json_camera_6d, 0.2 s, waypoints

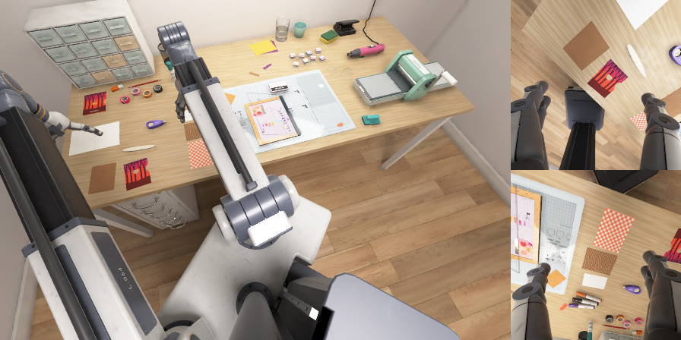R -202 -224 745, 1 45 90, -81 53 -26, 126, tips 0 -75 146, 12 74 147, -12 74 147. L -568 -69 674, 0 45 89, 48 -78 39, 126, tips 0 75 145, 12 -74 147, -12 -74 147. Camera 799, 0 -45 -90
{"right": {"position": [-0.202, -0.224, 0.745], "rotation": [0.591, 0.719, -0.365, -0.806, 0.533, -0.256], "gripper": 0.126, "thumb": [0.000, -0.075, 0.146], "index": [0.012, 0.074, 0.147], "middle": [-0.012, 0.074, 0.147]}, "left": {"position": [-0.568, -0.069, 0.674], "rotation": [-0.877, -0.429, 0.215, 0.480, -0.785, 0.393], "gripper": 0.126, "thumb": [0.000, 0.075, 0.145], "index": [0.012, -0.074, 0.147], "middle": [-0.012, -0.074, 0.147]}}

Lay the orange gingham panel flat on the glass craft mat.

{"right": {"position": [-0.206, -0.215, 0.753], "rotation": [0.346, 0.838, -0.421, -0.938, 0.319, -0.136], "gripper": 0.126, "thumb": [0.000, -0.075, 0.146], "index": [0.012, 0.074, 0.147], "middle": [-0.012, 0.074, 0.147]}, "left": {"position": [-0.568, -0.069, 0.674], "rotation": [-0.877, -0.429, 0.214, 0.480, -0.785, 0.392], "gripper": 0.126, "thumb": [0.000, 0.075, 0.145], "index": [0.012, -0.074, 0.147], "middle": [-0.012, -0.074, 0.147]}}
